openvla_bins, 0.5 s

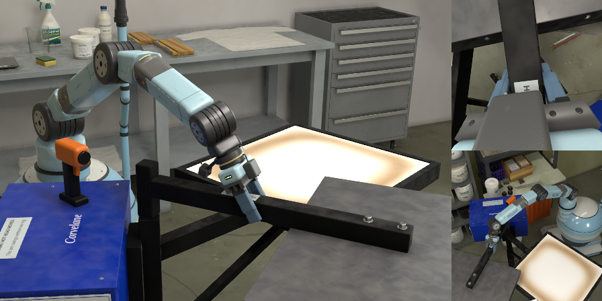R 74 137 1447, 46 88 12, -39 32 -86, 49. Camera 757, 1 -93 -37

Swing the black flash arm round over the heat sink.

140 107 184 128 75 108 98
